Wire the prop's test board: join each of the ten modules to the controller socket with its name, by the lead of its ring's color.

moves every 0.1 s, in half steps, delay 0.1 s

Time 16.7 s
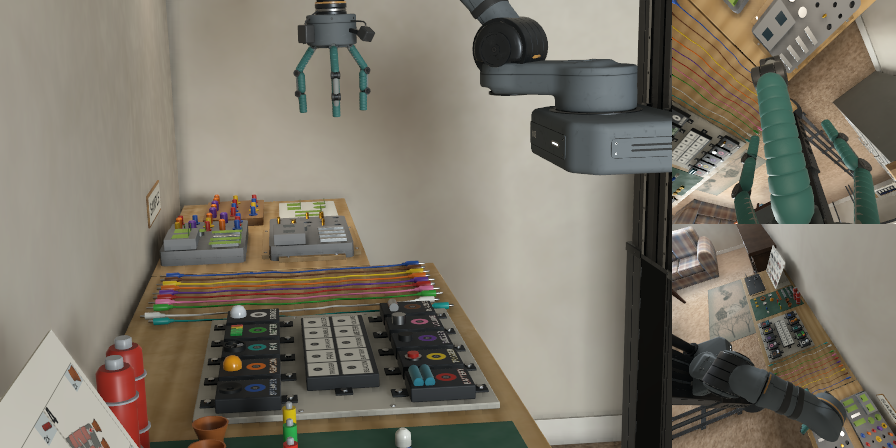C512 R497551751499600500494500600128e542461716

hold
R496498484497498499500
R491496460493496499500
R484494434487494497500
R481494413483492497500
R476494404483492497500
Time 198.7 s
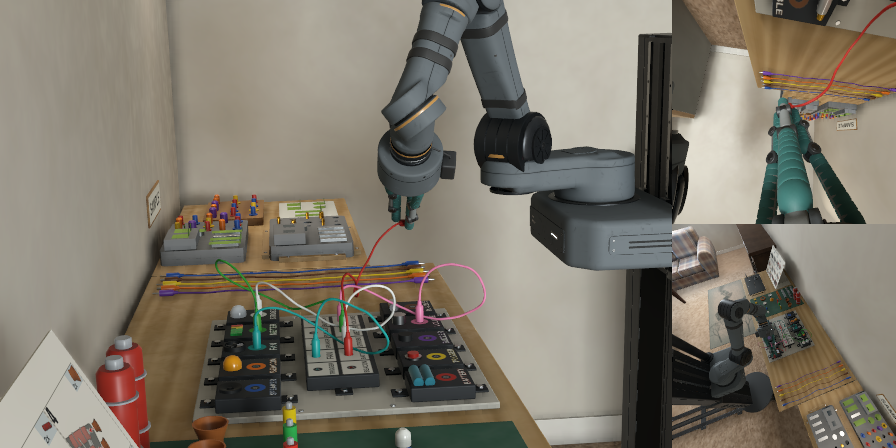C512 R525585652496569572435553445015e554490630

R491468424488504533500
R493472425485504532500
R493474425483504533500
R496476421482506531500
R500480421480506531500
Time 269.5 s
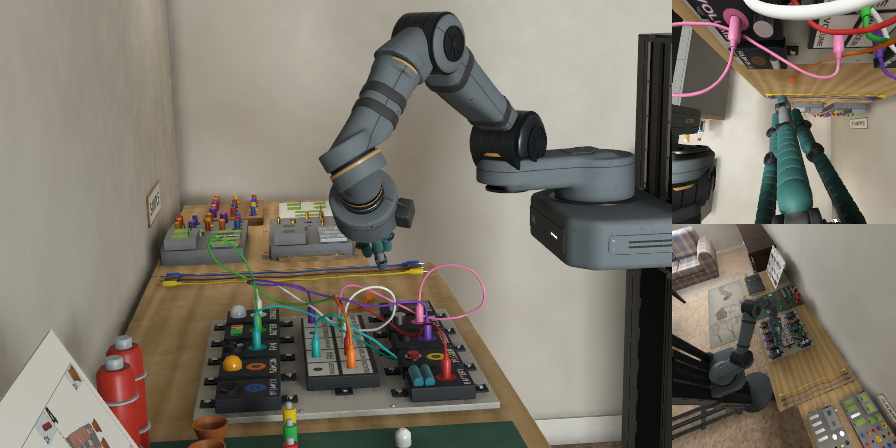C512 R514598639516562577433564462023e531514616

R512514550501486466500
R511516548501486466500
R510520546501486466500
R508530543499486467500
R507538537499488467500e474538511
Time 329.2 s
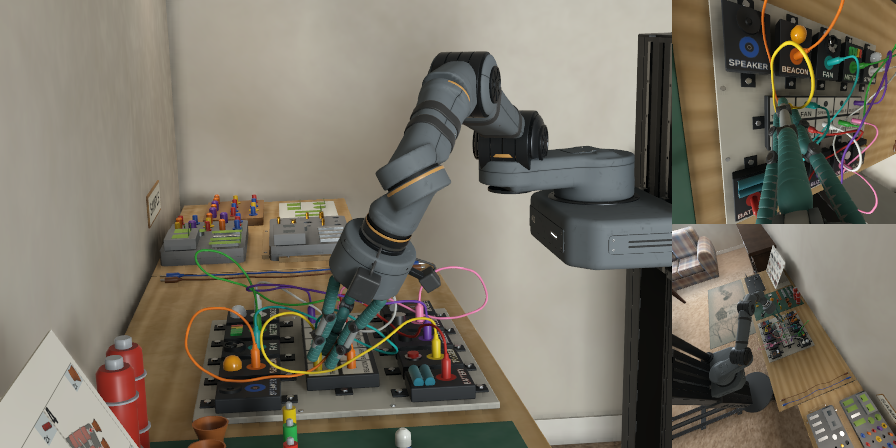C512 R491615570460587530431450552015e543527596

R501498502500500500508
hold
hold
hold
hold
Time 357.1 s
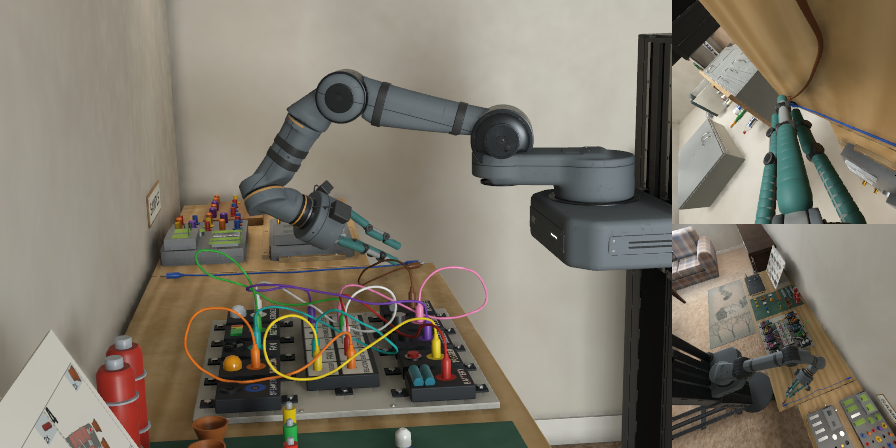C512 R522619721580550534453586481023e502538689

hold
R510502506500494496500
R522504511503488492500
R531506518504484491500
R535508520505482488500
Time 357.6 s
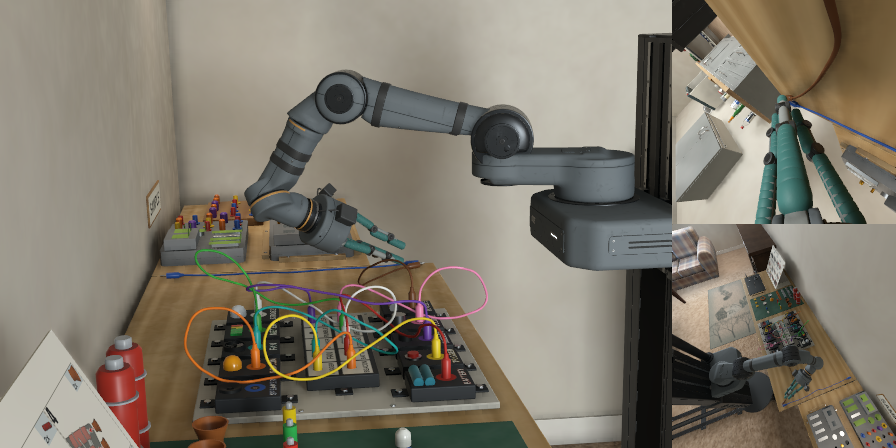C512 R527620723579546540459589479023e502538688

R530512519504484491500
R522514513504488494500
R513514509
R506514504500498500500
R501512502
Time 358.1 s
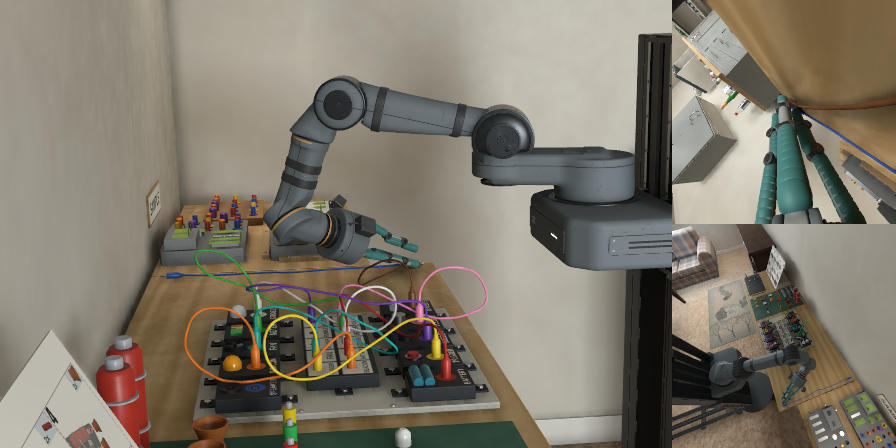C512 R532623727577540549466592478023e501541687

R500510500500500500477
R500508500
R500508500
R500506500
R500506500
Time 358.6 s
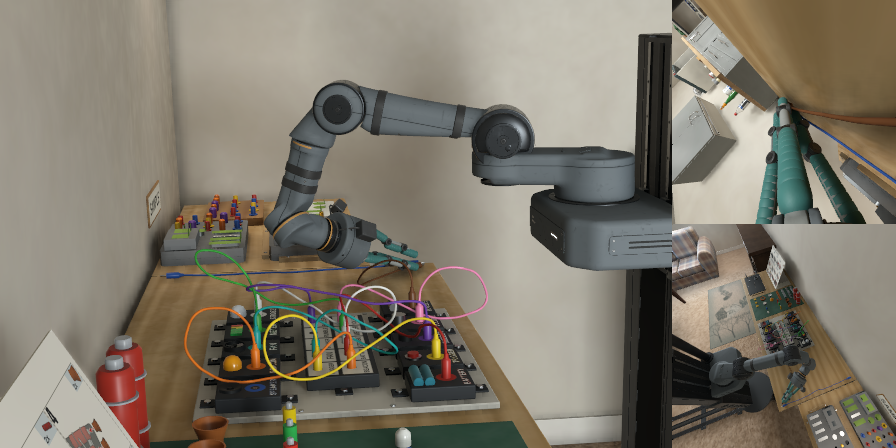C512 R532625726578540549467592479015e500542687

hold
hold
hold
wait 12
R499476498502500504500
R499444494504500507500
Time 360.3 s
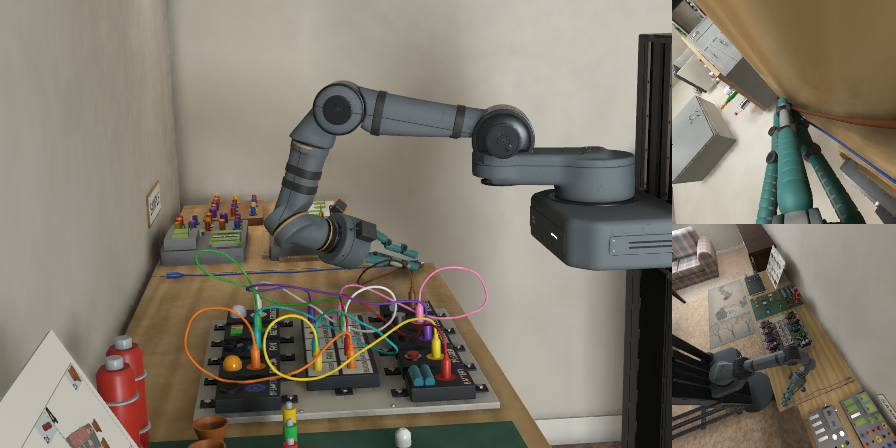C512 R532623726577540550466592479015e501540686

R497416486507502510500
R494406476511504512500
R487408462514504520500
R483418448517506525500
R479438437518508527500
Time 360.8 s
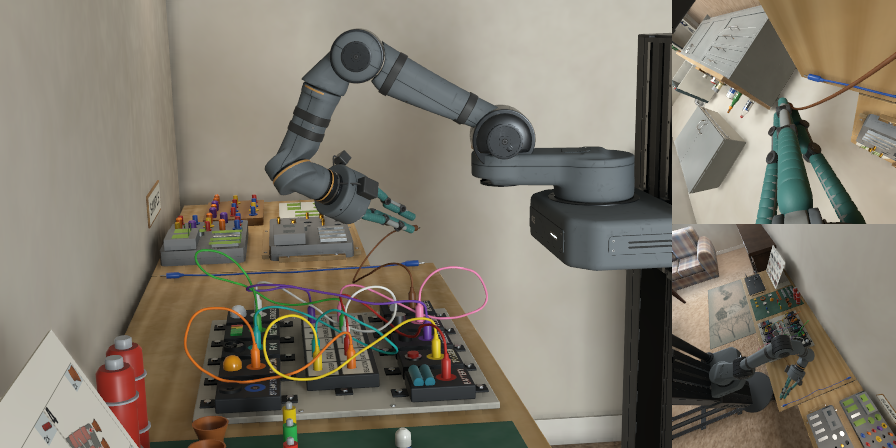C512 R529599718570549552449585489015e511515678

R476458431519510529500
R473472429517510529500
R474480426515510533500
R474484426515510533500
R474484426512510532500
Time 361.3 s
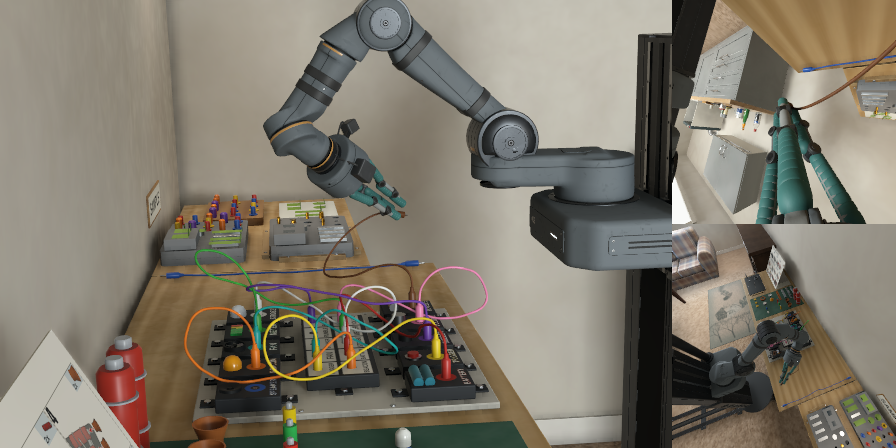C512 R522591698558560555425566507015e520505663

R472484427512512532500
R472486427511512535500
R472488427508512534500
R472490427508512534500
R472494427507514532500
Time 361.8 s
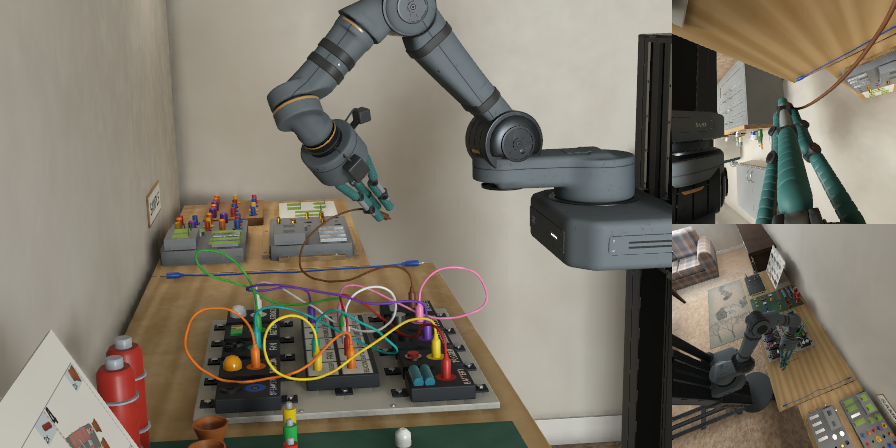C512 R515587678543571555410538522015e528499652

R472496427506514533500
R473498424504514534500
R473498424502516535500
R469502426502516535500
R469506426499516534500
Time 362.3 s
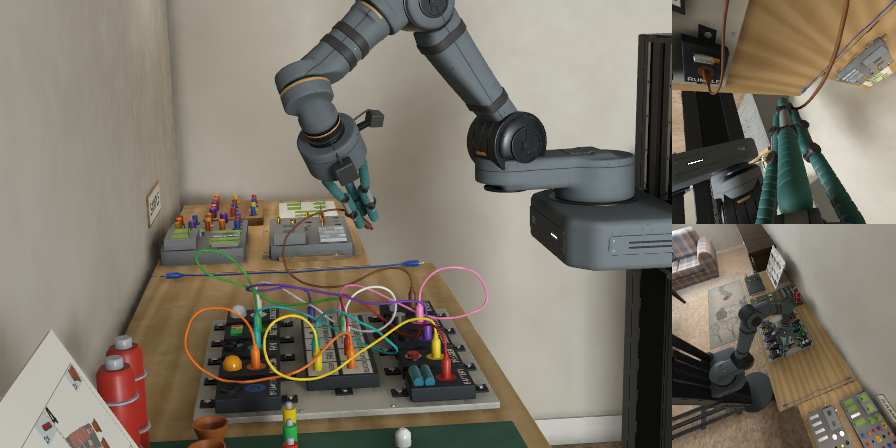C512 R507587657526580553407506536015e532498641

R470508423497516533500
R469508421497516533500
R469508421497516533500
R467510422495516534500
R468512424492518533500
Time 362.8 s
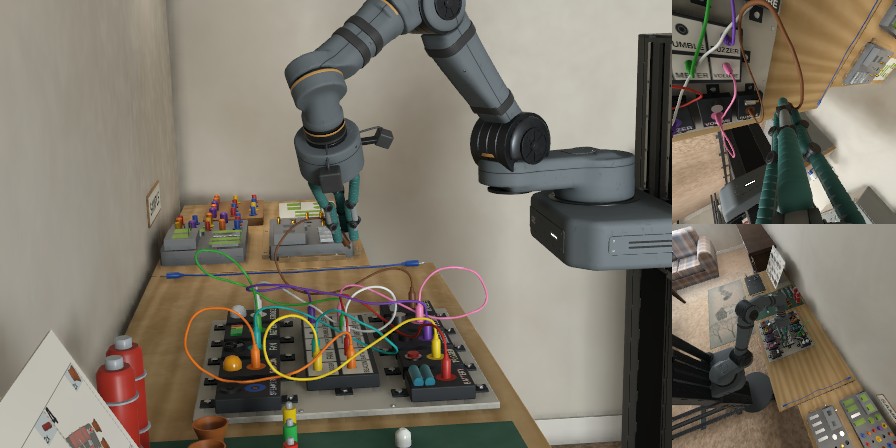C512 R498589635508587548417479551015e535499631

R470512423489518532500
R469516426489518532500
R471524430489518530500
R474540439486518530500
R480556452485516528500
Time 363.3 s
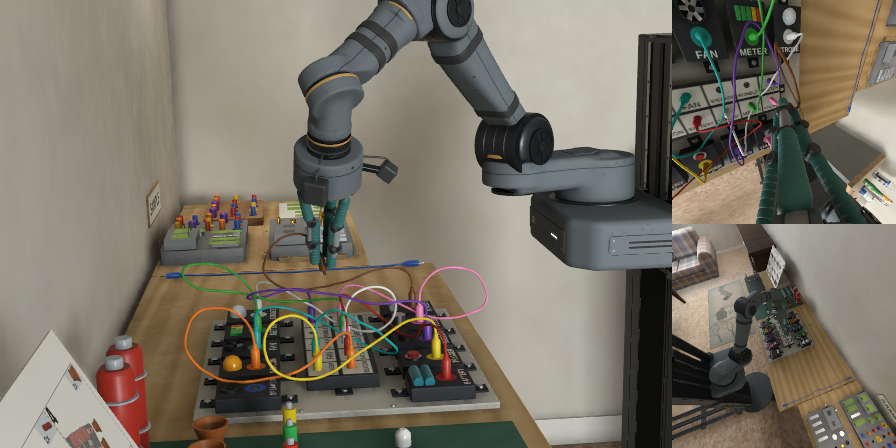C512 R490595615490591540436463567015e537502622

R487562466487514522500
R491558478488512517500
R495544489491508513500
R497528495493504508500
R499512498
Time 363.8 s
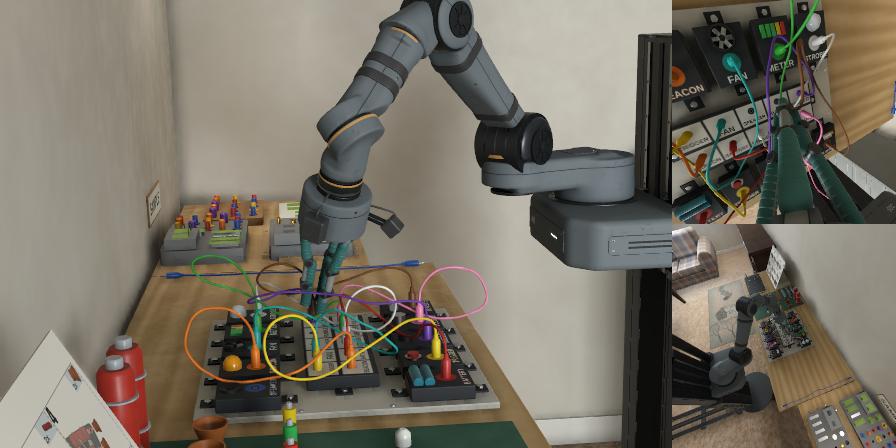C512 R488609609479592533449461577015e536505618

R500504500
R500502500500500500500
R500500500
hold
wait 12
R500508496502500504500
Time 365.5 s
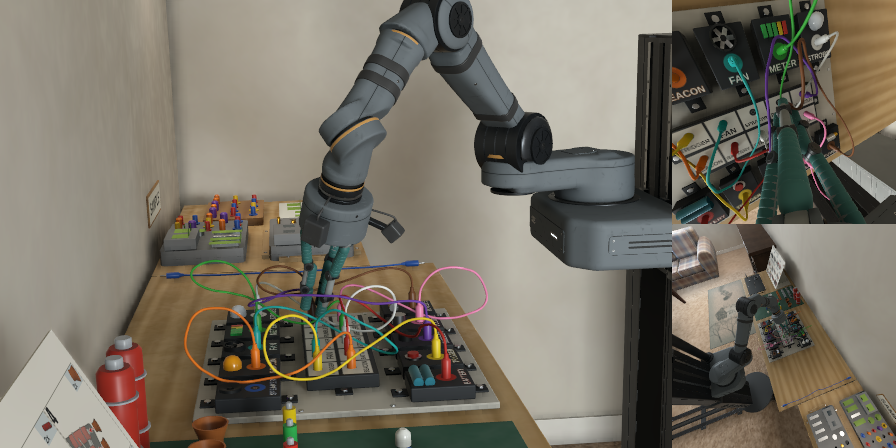C512 R488609609479592533449461577015e536505618

R499516494503500505500
R500516496
R502512499
R500510500500500500500
R500508500
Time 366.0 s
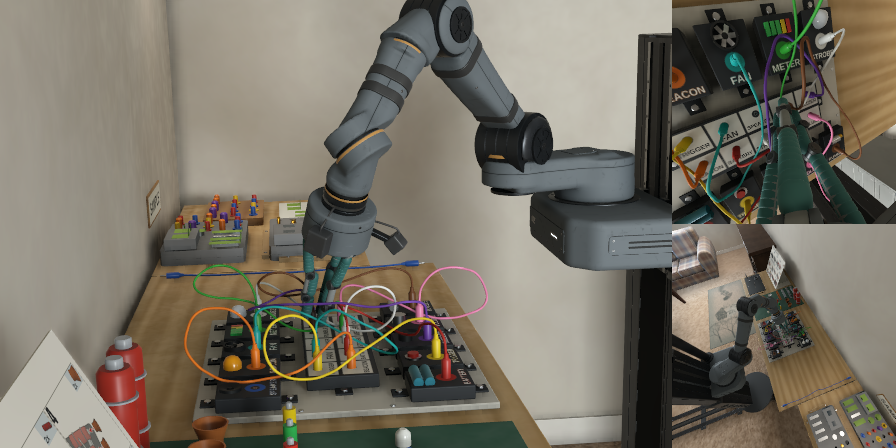C512 R488613608477591534450459576015e535507616

R500508500
R500510500
hold
hold
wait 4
R498510501
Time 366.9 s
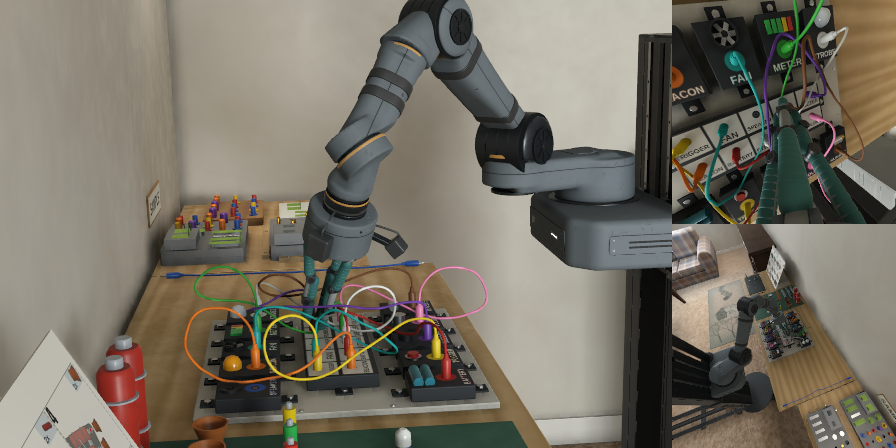C512 R488614608477591534450458576015e535508615

R499514503
R499518503
R498520501
R498520501
hold
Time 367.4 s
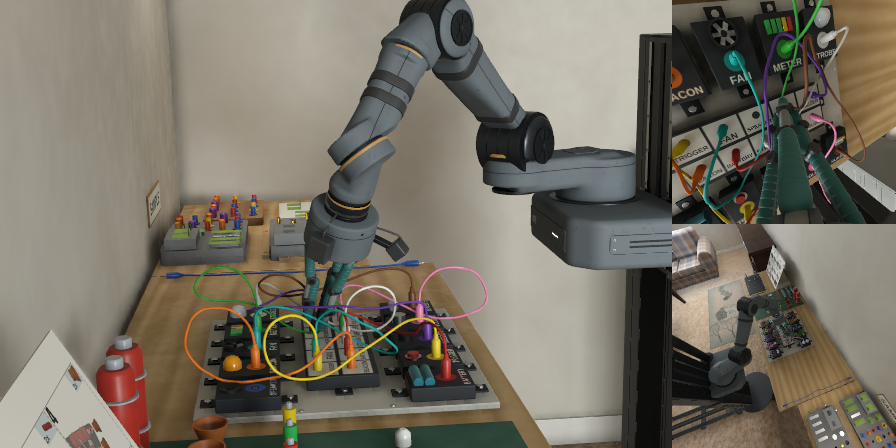C512 R488614608475590535451457576015e535508614

hold
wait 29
R498508501
R498492501
R500474500
R500454500
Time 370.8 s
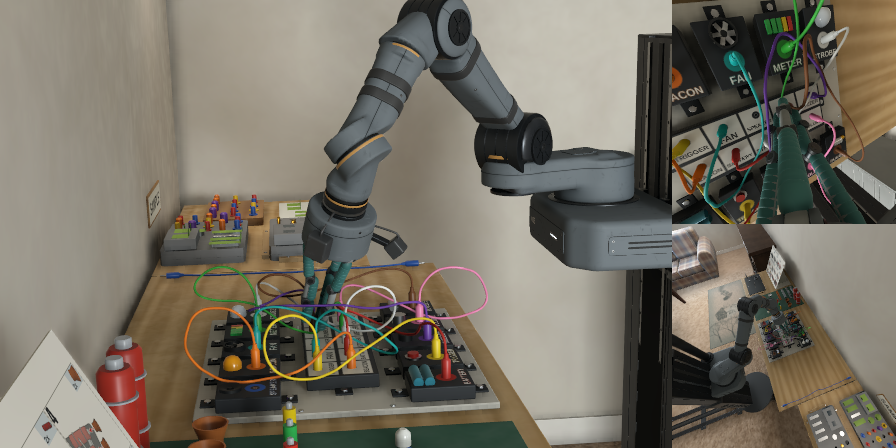C512 R488612608477591534450459576015e536507616

R502446499
R500454500
R500464500
R500470500
R500478500
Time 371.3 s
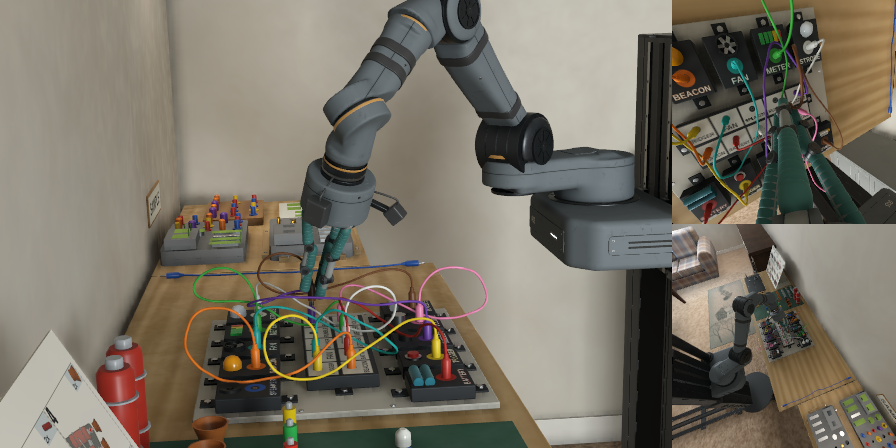C512 R488600608477591534450459576015e539502620

R500488500
R498494501
hold
hold
R500502500
hold
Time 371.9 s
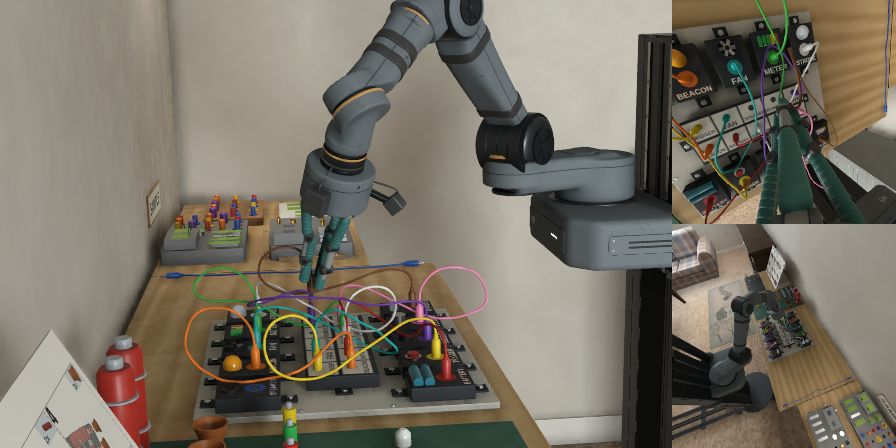C512 R488598608477591534450459576015e540501620

hold
hold
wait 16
R497510495
R495520489
R495532489
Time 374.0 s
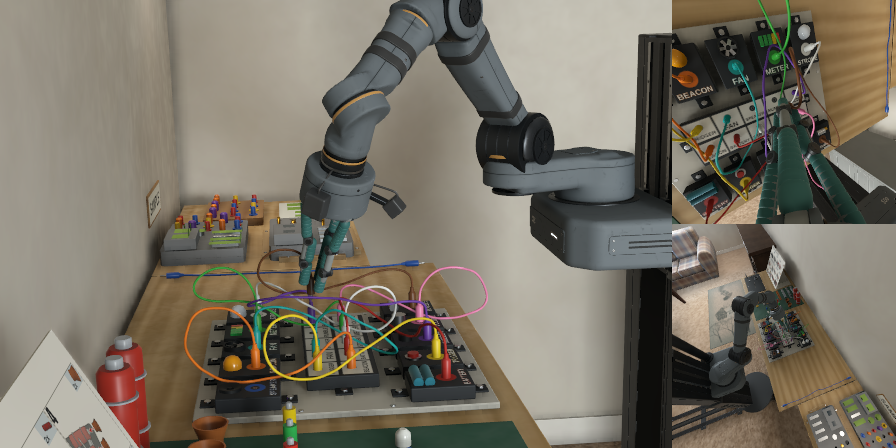C512 R487601607477591534450459576015e539503618

R496538493
R500536500
R502528504
R503518505
R503510505
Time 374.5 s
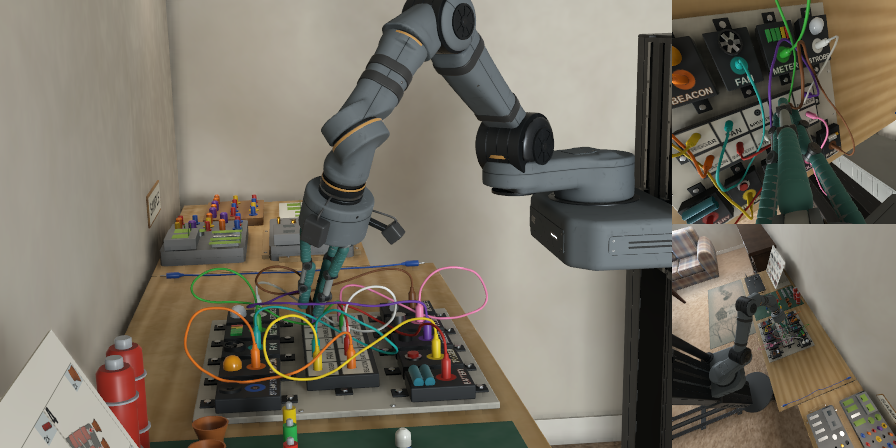C512 R487609607477591534450459576015e536506616

R502506504
hold
hold
hold
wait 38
R503502501500500504500
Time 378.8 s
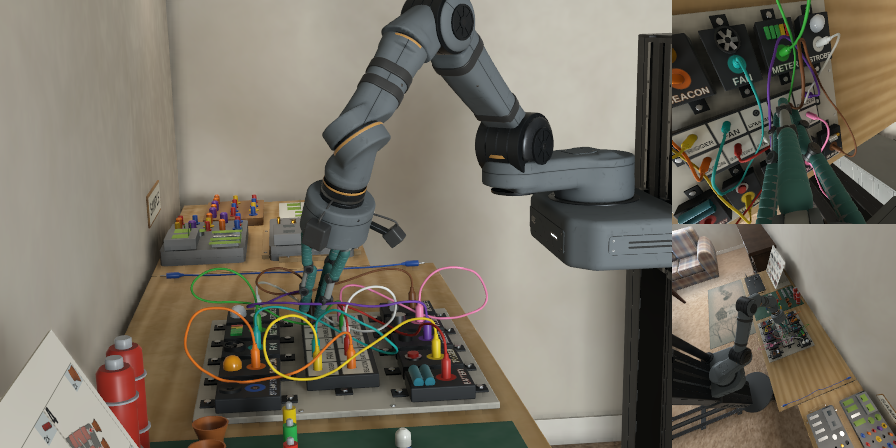C512 R487610608477591534450459576015e536506616

R505506504501500506500
R504508503500500504500
R501510502
R498510501e495508503
R500510500e495508503
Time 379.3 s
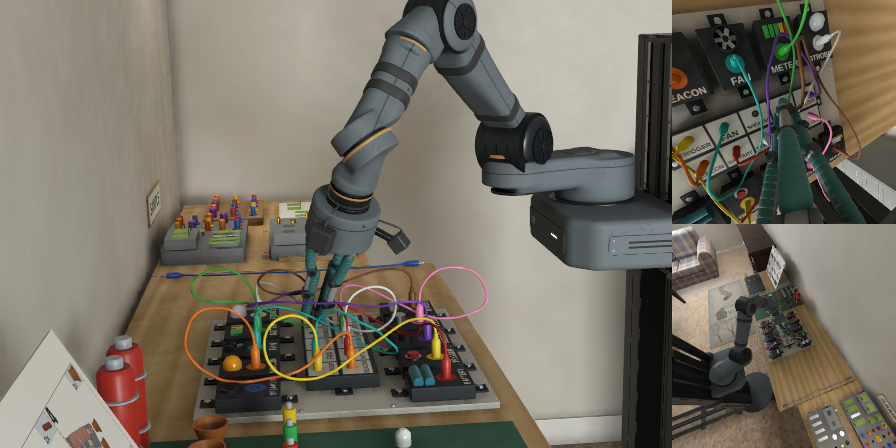C512 R488612608474590534452457576015e537506616

R500508500
R500508500
R500510500
R501510502
hold
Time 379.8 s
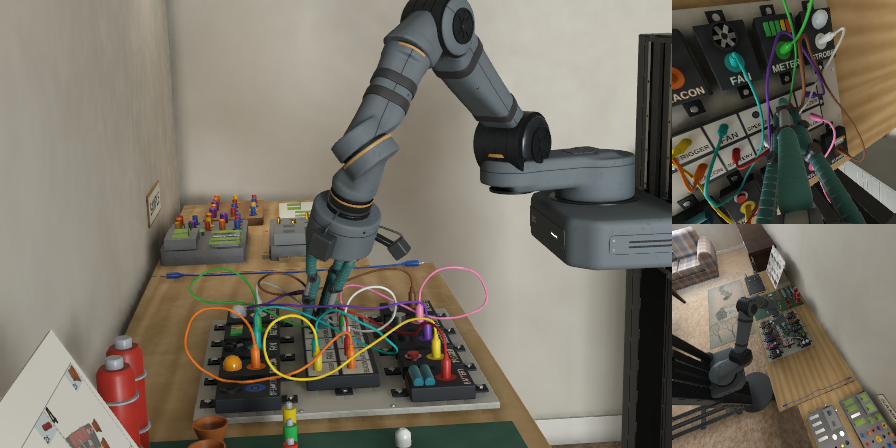C512 R488614608474590534452457576015e536508616

hold
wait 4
R500510500
R500514500
R500518500
R500518500
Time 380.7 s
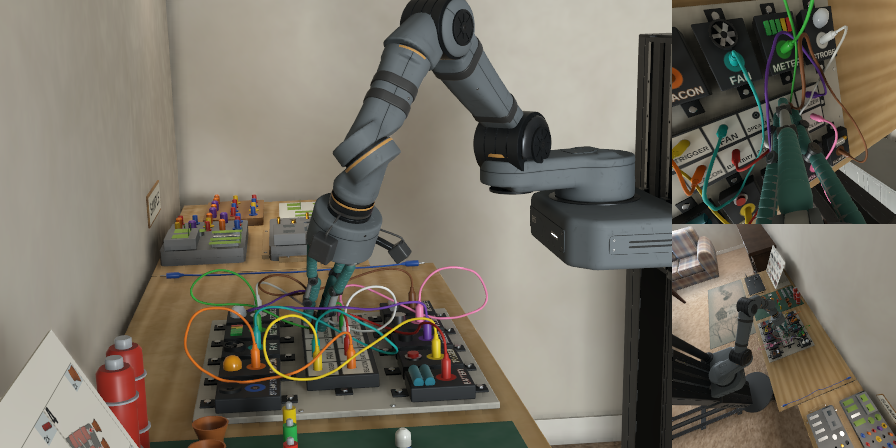C512 R488615608473590535452456576015e535508615

R500514500
hold
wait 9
R500504500
R500498500
R501496502
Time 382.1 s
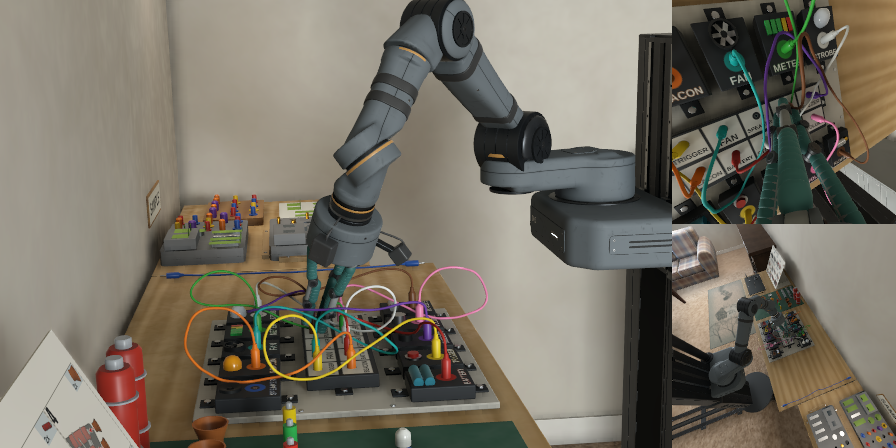C512 R488615608474590535452457576015e536508615

hold
hold
R502496499
hold
hold
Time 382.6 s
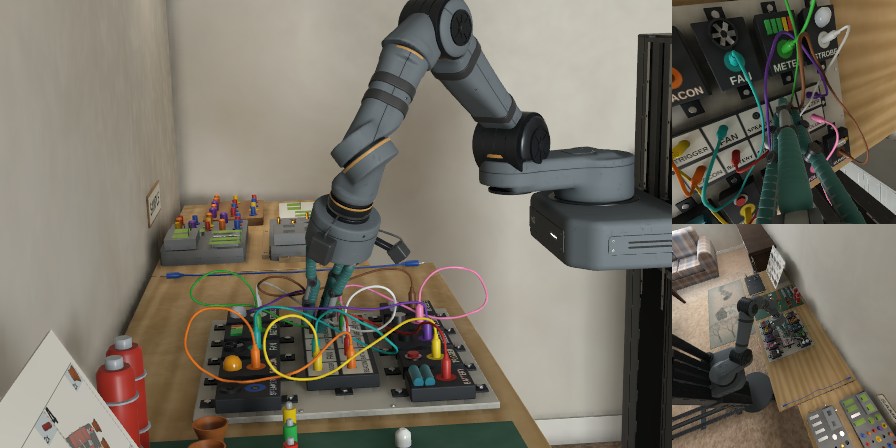C512 R488615608474590534452457577015e536508616

R502496499501500502510
R502496499501500502508
hold
hold
hold
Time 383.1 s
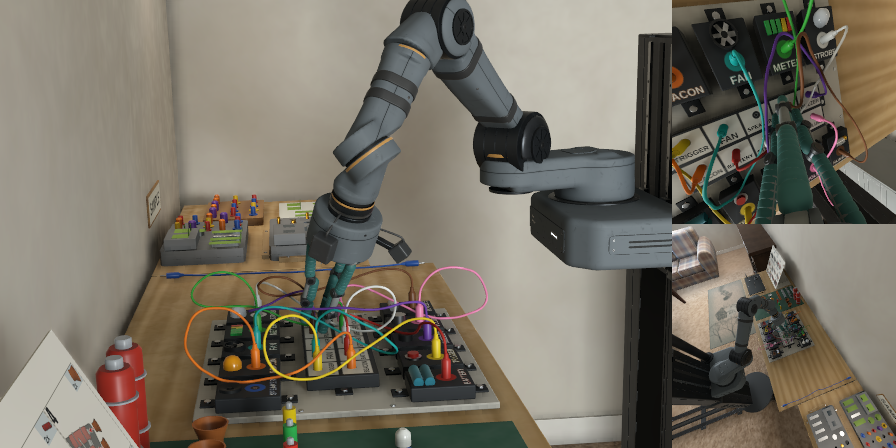C512 R488614608473590534452457576023e536508616

hold
R502496499501500497500
R505476493501504493500
R512454483502508490500
R518430478499512489500
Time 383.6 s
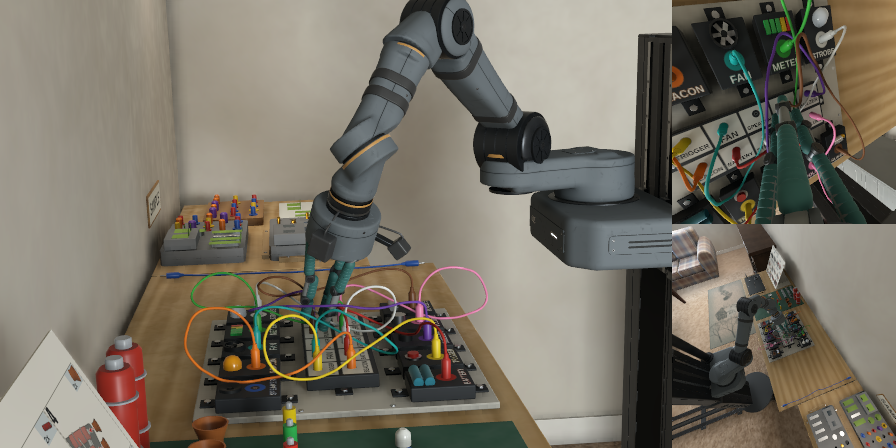C512 R489611607477591535452458577023e536507615

R519414479494518488500
R506422499489524488500
R492440520486528487500
R478464540484530486500
R470484556482530487500
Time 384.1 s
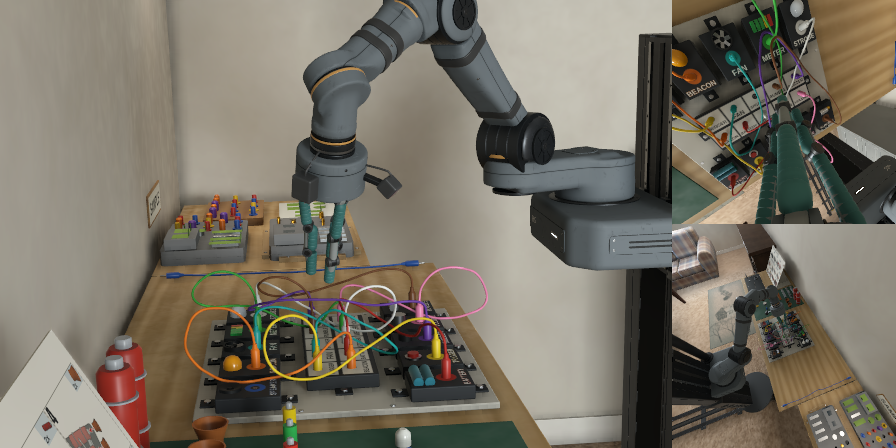C512 R490592607495596529464471589023e535502624

R466494565480530488500
R464498566481530489500
R464500566479528490500
R466500565478528493500
R465498567478528496500
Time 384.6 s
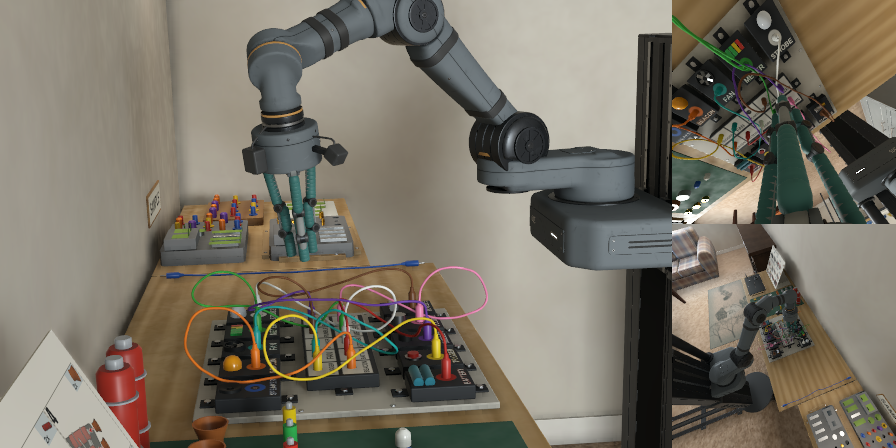C512 R481590624511599510489492599023e524504642

R465498567479528497500
R466500565479528497500
R466500565478528500500
R466500566477528503500
R466500566478528505500
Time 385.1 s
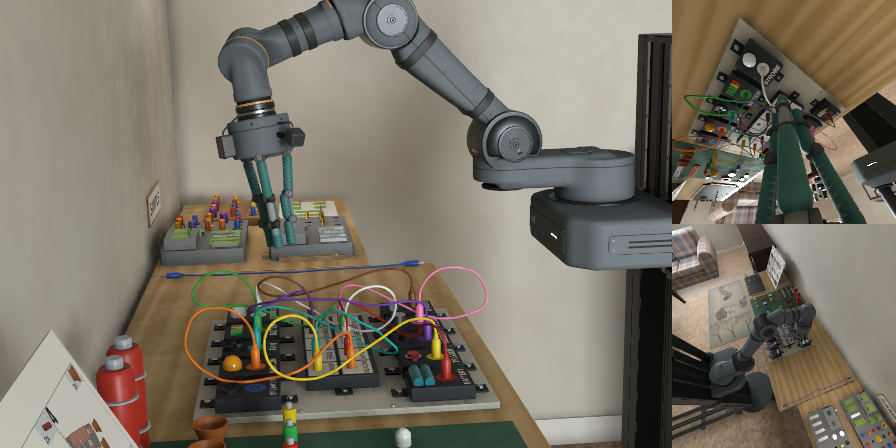C512 R471590642512598485516513598023e519505663

R466502566478528505500
R466502566479530506500
R465504567478530509500
R467506568479528511500
R467508568481528512500
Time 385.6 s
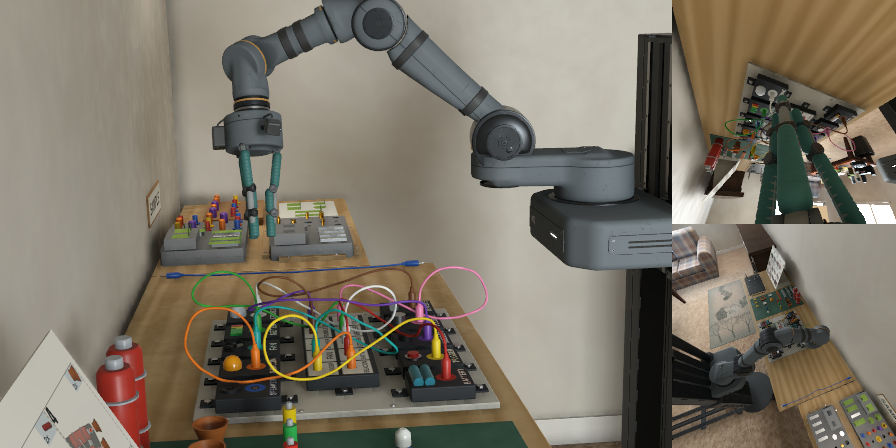C512 R461591661499593463540534585023e518507682

R465508567482528514500
R466508566482528514500
R467510568483528515500
R468512570484530517500
R467512568486530516500
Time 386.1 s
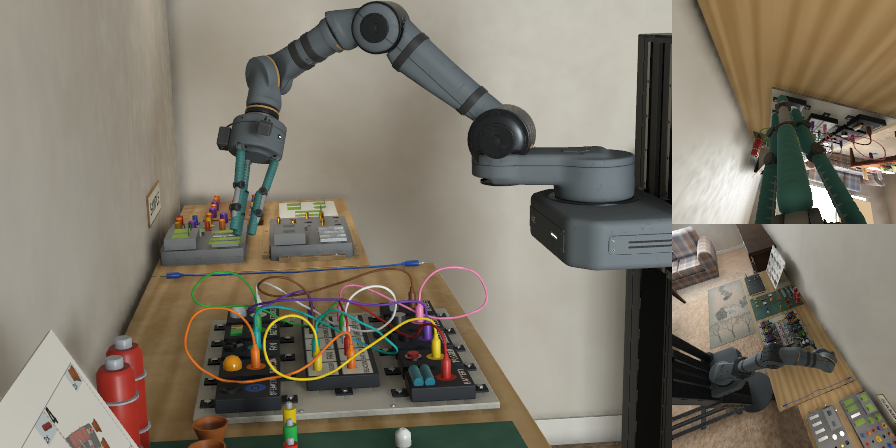C512 R452593680476584450555554564023e521509698

R466512566487530518500
R466514566489530519500
R467514568489530519500
R466514566490530521500
R465514567492530520500
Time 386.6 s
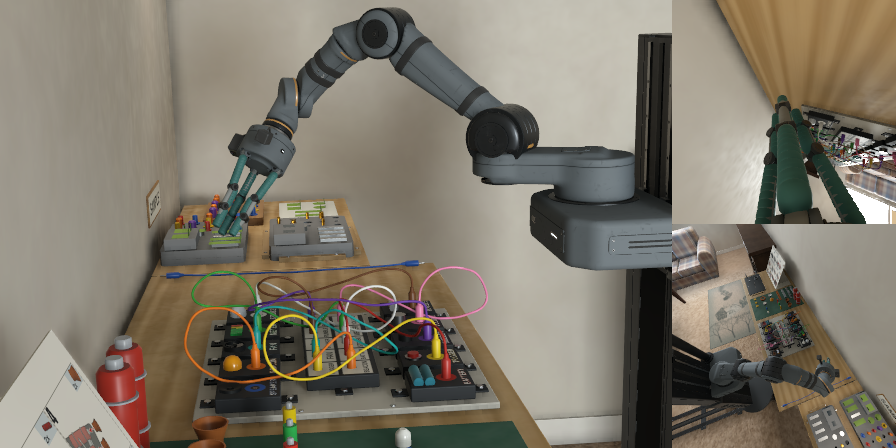C512 R443597699449571452559570540023e523513710

R466514566494530519500
R466514566497530520500
R468514565497532520500
R466518560497532520500
R466526553497530521500
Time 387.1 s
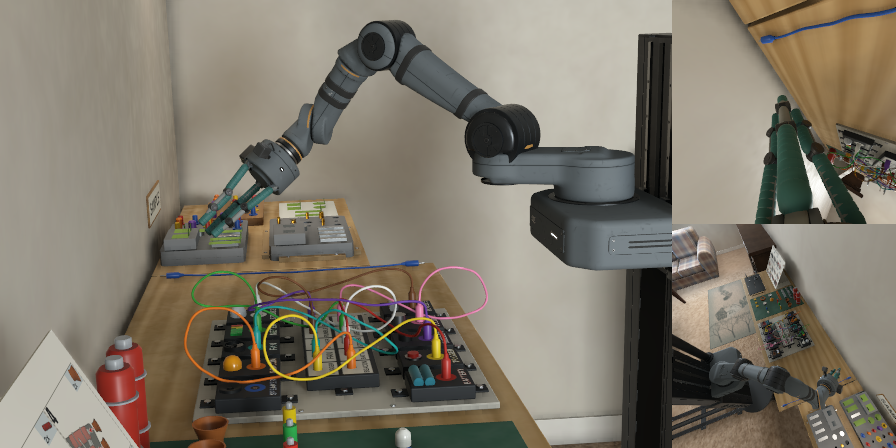C512 R434601718425557467554582519023e523520716

R468540539499530521500
R471554526500530518500
R474558511501526515500
R479554502502522513500
R485540497502516508500
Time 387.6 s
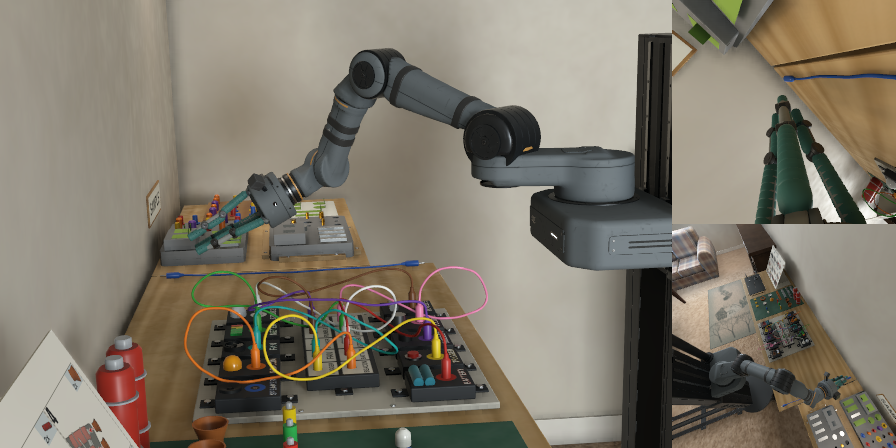C512 R427614727411544487543590505023e517535714

R490526494503510505500
R494512496502506504500
hold
hold
hold
